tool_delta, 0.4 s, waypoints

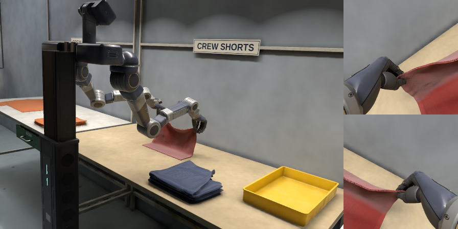R 174 446 1733, -6 97 24, 68 -14 72, 0, tips 14 41 125, 21 54 127, 3 52 126, -13 47 122, -28 48 109. L -46 446 1943, 9 99 10, -68 13 -72, 0, tips 16 -38 125, 23 -51 126, 4 -49 125, -12 -47 122, -27 -49 110. Base. Camera 612, 1 20 98, 100 -6 0

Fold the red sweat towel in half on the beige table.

R494520529500500500500t506539479i497476489m501488494r500500500l500500500 L500479531500500500500t504461479i495523488m501509495r500500500l499499500 B500500500
